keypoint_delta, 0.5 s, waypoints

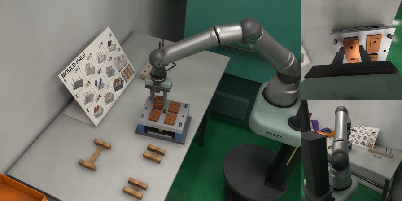R 35 997 979, 3 100 -4, 96 -4 -29, 44. Base. Camera 1991, 0 72 70, 100 0 0

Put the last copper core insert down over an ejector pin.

R499506502511499496491500502 B500500500
